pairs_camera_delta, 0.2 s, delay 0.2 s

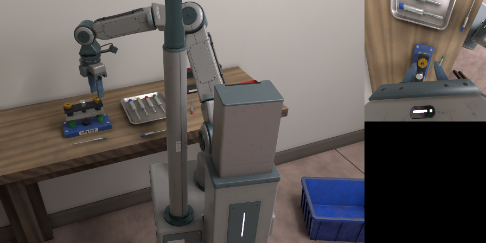R -313 -110 1354, 2 83 55, 63 42 -66, 44. Base. Camera 808, -1 -83 -56

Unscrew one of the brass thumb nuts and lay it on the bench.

position x=-6 y=+20 z=+19 rotation rx=+0.4 ry=+7.2 rz=+5.1 | base forward=+0 left=+0 turn_left=+0.0
